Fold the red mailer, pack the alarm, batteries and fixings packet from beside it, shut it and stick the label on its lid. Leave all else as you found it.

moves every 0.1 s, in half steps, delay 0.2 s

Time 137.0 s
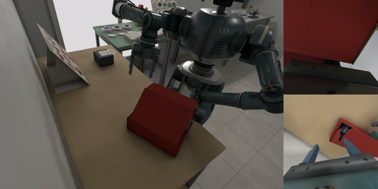C541 R508596389491597479597514521081e477550466 L553629346454507411589509455002e626586352

R594508442527424491500e559502391
R594510442527424489500e571502393
R581520448523436492500
R566536457519448493500
R546552470512468496500
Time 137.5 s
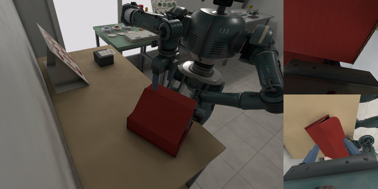C541 R532598375505600503564495577081e493551439 L553629346454507411589509455002e626586352

R529562481
R516558487
R509546490
R505526495
R502512498
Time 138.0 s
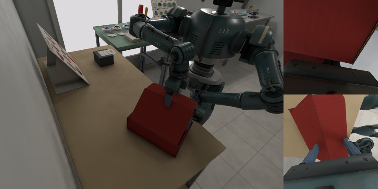C541 R540611370505599509553490584081e500559431 L553629346454507411589509455002e626586352

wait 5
R498502498
hold
hold
hold
L504514499507498493540e508508501
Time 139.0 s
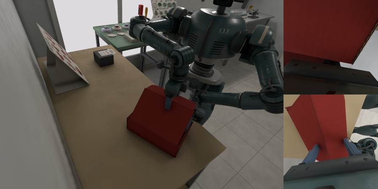C541 R540613370505599509553490584081e500560431 L553629346454507411589509455002e626586352

L504512499507498493540e512514502
R500502498 L502504502505498495540e512514502
L503498506501498496540e512512500
L513492518498502490540e520512499
L526484532500506486540e528508497
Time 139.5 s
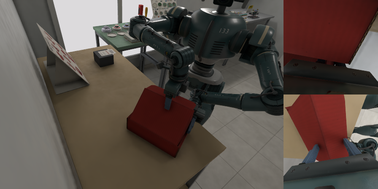C541 R540613370505599509553490584081e500560431 L554631347455510411589507456034e628589353

L542476556508506485540
L556472568516504485540
L574476540526498486540
L586482494536490482540e587462485
L586486455541488479500e616438489
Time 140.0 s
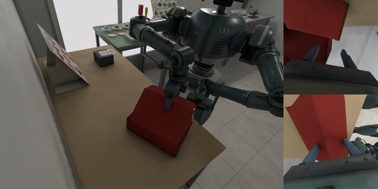C541 R540613370505599509553490584081e500560431 L566625359455525415588500453079e638589351

L570490436545490478500e628432501
L541494428553502477500e626424513
L510496427561516476500
L484498426563522479500
L463504425560526482500
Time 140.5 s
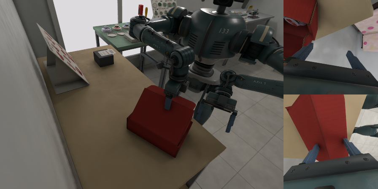C541 R540613370505599509553490584081e500560431 L581623343466567435589501454110e668571352

L445512424548528486500
L431518428537530492500
Re500500500 L426526431529528493500e417502479
L424532434527528491500
L425540450521524492500
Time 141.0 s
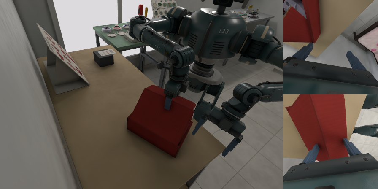C541 R540613370505599509553490584081e500560431 L567626323464590476576513437110e659567350

L426548472517520495500
L432554495510512496500
L439552510
L452546518
L464534516
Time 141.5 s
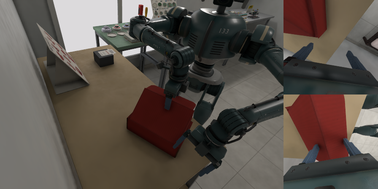C541 R540613370505599509553490584081e500560431 L549637316466594493567519429110e636574349

L482520511
L493508505
L500502500
hold
R500502500498500500460 L500502502
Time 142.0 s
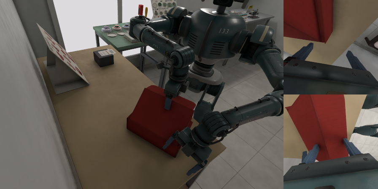C541 R540613370505599509553490584081e500560431 L544641319466594492568519429110e631576350

R501514496484502511460 L502508514500502500500e506496499
R505526493465504522464 L504514526500504500500e510496498
R502528489454504528500 L502510524
R498524486454502528500e488484514
R493518485460500525500e495480509 L499504506502502500500
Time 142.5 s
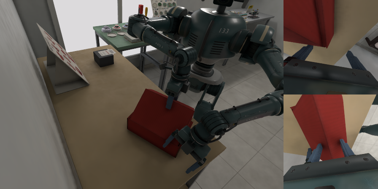C541 R540616369492599488554514583050e497558433 L544643322466594492567519428109e632576349

R493514485463500522497e499488504
R494516489469500519500
R497524496472500517500
R500530500478500514500
R500532502484502511500
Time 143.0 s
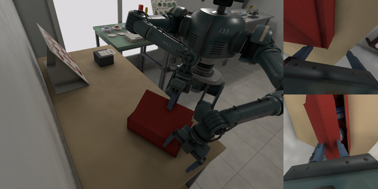C541 R539621367474588459548548574039e496556435 L544643322465594493567519428109e632576349

R500532500491502508500
R498532498
R497524496498500500500
R495514497
hold
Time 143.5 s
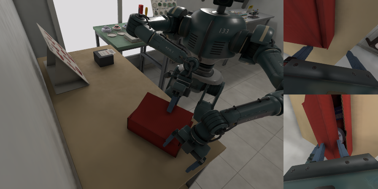C541 R540627368469582452544557569040e497559433 L544643322465594493567519428109e632576349

hold
R506510513522502486519
R517514530542502473500
R517518530555500464500
R514522522557500464500
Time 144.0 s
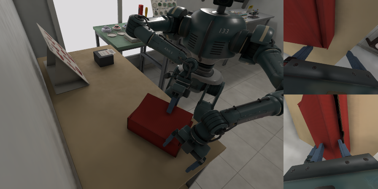C541 R542629370477590464549543576057e496560434 L544643322465594493566520428110e632576349

R508528513550500469500
R506532509538500475500
R503530506522500484500
R500524502e503512495
R500514502502500500500
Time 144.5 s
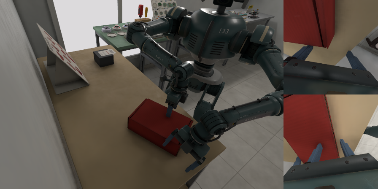C541 R544635374500600499555501584059e497568432 L544644323466594494566519427110e632576349

R500510502
R500500502
R500490502
R500488500
hold
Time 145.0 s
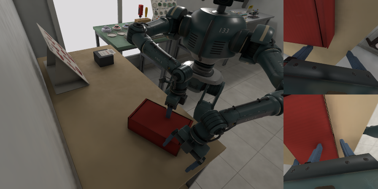C541 R544635374500600499555501584059e497567432 L544644323466594494566519427110e632576350

hold
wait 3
R500498502
R502498502
hold
hold
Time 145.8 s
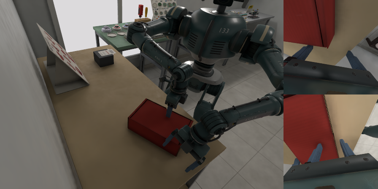C541 R544634374500600500555500584059e497567432 L544644323466594494566519427110e632576350

hold
R496480501485500509469 L498492490500500500460
R490458504469500519500 L497480482500500498460
R469450511451500533500 L498448488501496496460
R448456519440500540500 L499422504504492489460
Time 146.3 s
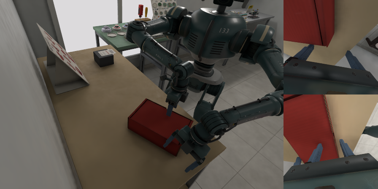C541 R543629374494599489554512583048e496563434 L544642321466594494566519427095e631575350

R425470527434500543500e457458558 L490416526508488487460
R412482533432500542500 L477430546508488485460
R406490534434500541500 L466456564508488485460
R408492534436500541500 L458476574506488485460e446472517
R413492537436500541500 L456488578506490487460e444478519
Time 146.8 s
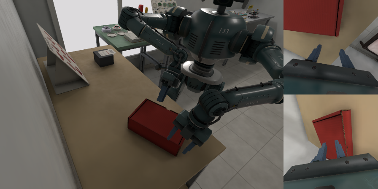C541 R526623380463574444540567562028e487555445 L541625327476597496574515434055e627568350

R416492540438500539500 L456490576506492489460e445484521
R417490548448502531500e468552564 L456492578506490489500
R416494557465504522500 L452492579506490487500
R414496567480508513500 L457492572504492489500
R415496573491508508500 L467492558503494491500
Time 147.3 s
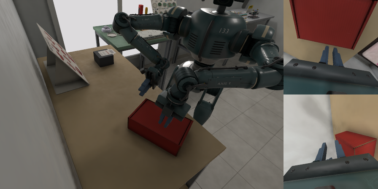C541 R503621392447523419513597519028e477565460 L529622347487599499581510442010e612562355

R419496576495510505500e482558694 L483496533503496495500e478498516
R422496580497510505500e501568711 L492498515
R414498589499510506500e524534695
R425496586499508504500e538502656 L500500500500500500500
R432496590499510504500e547488634
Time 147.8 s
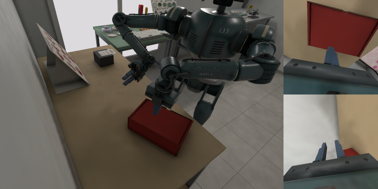C541 R480621414439514422509599511028e473575508 L523620357492600501584507446000e602562361

R439498595496510503500
R446498600496510503500
R454498603498510502500e563468597
R465496605498510502500e568458582
R472496610496510503500
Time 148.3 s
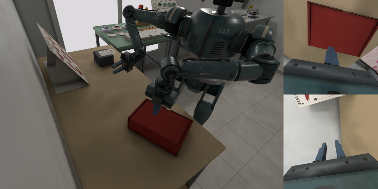C541 R466621437433512427508599509028e484572533 L523620357492600501584507446000e602562361

R482498612496510503500
R490496611496508503500
R496496612499508504500
R500496611498510502500e571456539
R504496611498510502500e568458531
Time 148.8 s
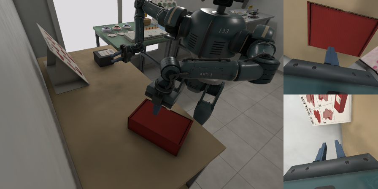C541 R460620469426508433506600506028e506558554 L523620357492600501584507446000e602562361

R505496613496508503500
R505496613496508503500
R503496613498508502500
R502496611498510502500
R504496611496510503500
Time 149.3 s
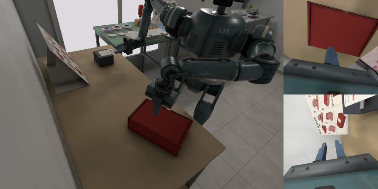C541 R462619498421506439504600504028e521547559 L523620357492600501584507446000e602562361

R504498599496508503500e501480494
R503498579498506502500e490484491
R500498547e497492496
Re504498501
hold
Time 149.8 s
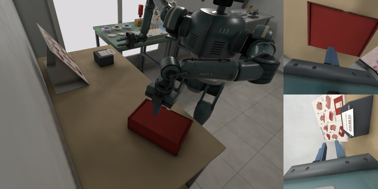C541 R463618521417504444503600502028e523542559 L523620357492600501584507446000e602562361

hold
R496520515503502495500
R495542531508500488500
R489566542510500484500
R484578539510500486500
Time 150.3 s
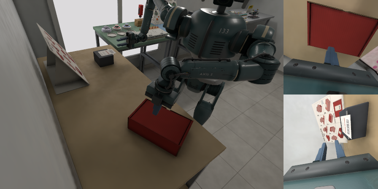C541 R462622524417508444506600504028e521543559 L523620357492600501584507446000e602562361

R474568516505500493500e443548487
R468550493500500500500e404544457
R464528478e406530449
R465516475500502500500e441514461
R477502486e479500483
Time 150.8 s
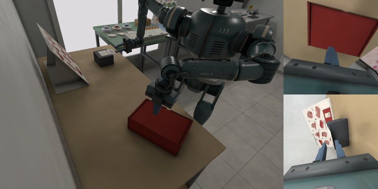C541 R455637527418514444511599508028e503554552 L523620357492600501584507446000e602562361

hold
hold
hold
R502500500500500500473
hold
R500500500
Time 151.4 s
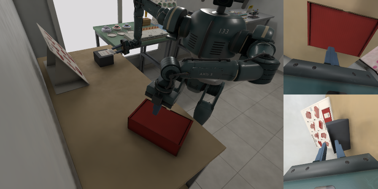C541 R452637525418514445511599508026e501554549 L523620357492600501584507446000e602562361

hold
hold
hold
hold
hold
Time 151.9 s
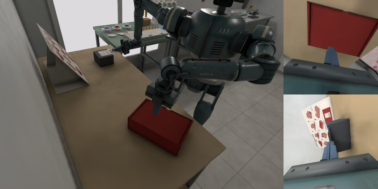C541 R452636525418513445510599507000e501554550 L523620357492600501584507446000e602562361

R500504500
R500498500501500496500
R498490498503500493500
R498478498505500491500
R497472496505500493500
R495470495503500495500
R493470495
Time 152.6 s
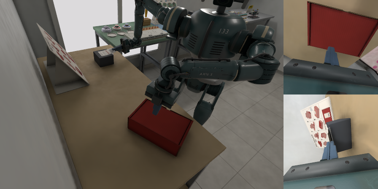C541 R452633525418518445515598510000e504547550 L523620357492600501584507446000e602562361

R491466495
R494464489
R503458459498496500500
R512458425498494502500
R514470400498492502500
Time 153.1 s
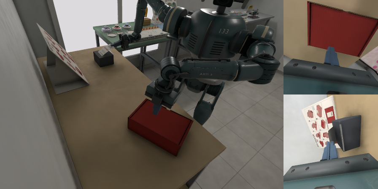C541 R451625522418519445516598511000e509539550 L523620357492600501584507446000e602562361

R512488391498492502500
R510498389500490500500
R511500387500490500500
R511500387500490500500
R509500387500492500500
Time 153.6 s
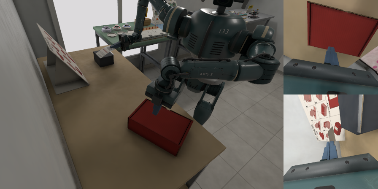C541 R454620496423518439514598511000e508539549 L523620357492600501584507446000e602562361

R510500389502492500500
R512500389502490500500
R514500390500490498500
R516500390500490498500
R522500391502490500500
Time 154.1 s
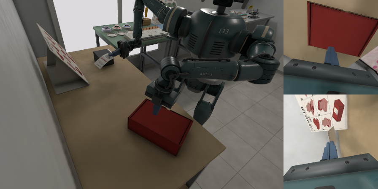C541 R457620466428518433513598513000e498550546 L523620357492600501584507446000e602562361

R529500392502490500500
R537500394500490500500
R542500398500492500500
R550500400500492500500
R557500403500490500500
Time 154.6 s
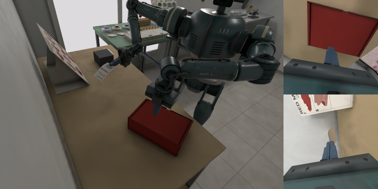C541 R464620438434519427513598514000e486567536 L523620357492600501584507446000e602562361

R564500410502490500500
R569500413502490498500e471566414
R573500415500490498500
R575500416500490500500
R578502420500492500500
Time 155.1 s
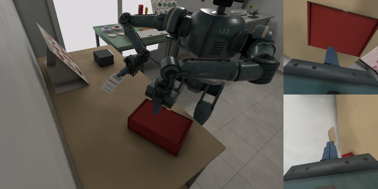C541 R480619413441520422512598516000e477585515 L523620357492600501584507446000e602562361

R580500422500492498500
R583500425500494498500e510556389
R585500429500496500500e519552383
R590502432e531552383
R593502436e544552387
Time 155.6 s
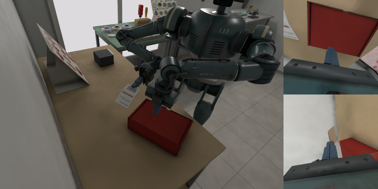C541 R501619392446520418512598517000e478601487 L523620357492600501584507446000e602562361

R595502437e555546390
R594502442
R579500450
R559500464
R531500481500498498500
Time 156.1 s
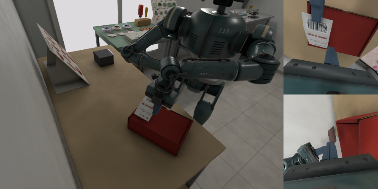C541 R526620376446520418511598517000e493613460 L523620357492600501584507446000e602562361

R511500492
hold
R500500500500500500500
hold
R500502502
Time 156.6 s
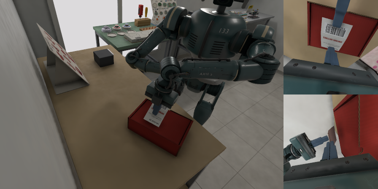C541 R531620372447521418511598517000e496614456 L523620357492600501584507446000e602562361

R500514502500498500500 L499508496500498500500
R500526502500494500500 L499516492500494500500
R500530502 L499524494
R503528504 L498526498
R505526505e502504502 L498532500
R505524507 L500534500
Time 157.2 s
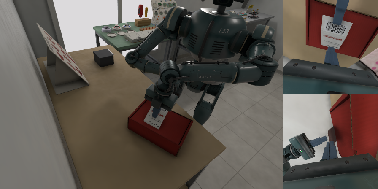C541 R532625373449520416511598517000e496616459 L523625356492600501585507448000e601564361

R503522508 L500536500
R503520508 L500534500
R503510504 L500530500
L500526498
L500520500
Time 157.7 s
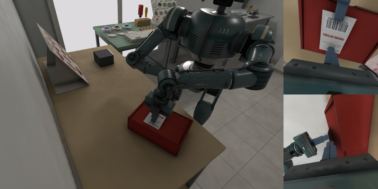C541 R533630375449520416511598517000e496617460 L523633356492600501585507448000e601569361

L500512500
hold
hold
R500498500500500500513 L500508500
R503494504
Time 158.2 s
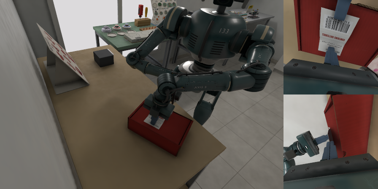C541 R533630374449520416511598518000e496617460 L523635356492600501585507448000e601570361

R509494515
R513494526
R500486549502500498500
R478478564504500497500 L500506500e498496500
R443478562506500497500 L503492504e503486495
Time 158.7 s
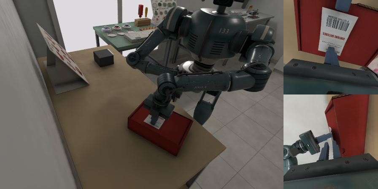C541 R534628380449521416511598518013e496618462 L523635356492600501585507448000e601570361

R419484550506500497500 L508478513
R403486540506500497500e436438590 L522478533
R400488535506500497500e442430593 L533492549
R399490529506500497500e453426595 L525516540
R399494527506500497500e465426595 L511532518
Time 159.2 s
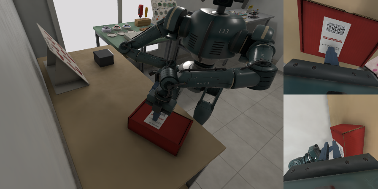C541 R517624393450526418514596523013e484609478 L526632361492600501585507448000e603567360

R397494525506500497500 L503526504
R401494525508500497500 L502508502
R416496520506500497500 L505490505
R437496513504500497500 L511476514
R465498508 L522476535
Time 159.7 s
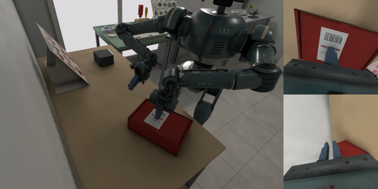C541 R490622399451533419517595528013e475590502 L528636365492600501585507448000e606568358

L531492550
L525518538
L511534518
L503528504
L500508500
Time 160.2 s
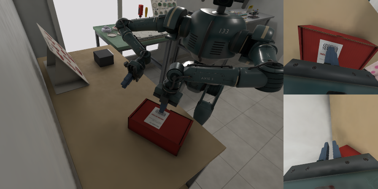C541 R484622401451534420518594529013e475585509 L533636373492600501585507448000e609567356

L500492500e494486503
Re500498498 L500478500e498482502
L498478500
L500488500500500500500
hold
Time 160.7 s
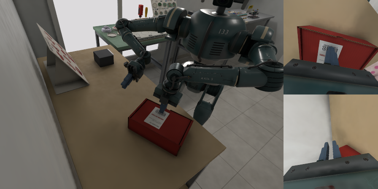C541 R484622401451534420518594529013e475586509 L533633373492600501585507448000e609565356

hold
R500500500500500500540 L502476500498500500540
R500500500500500500540 L510452498496500501540
R500500500500500500540 L531432493494500499540
R500500500500500500540 L554426485492500499540
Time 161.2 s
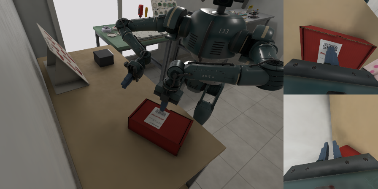C541 R484622401451534420518594529024e475585509 L534628373492600499585507448000e610562356

R500500500500500500533 L573430476492500499540e568448483
L584444470492500499540e578456483
L590452467492500499540
L588454467492500499540
L574462471494498499540
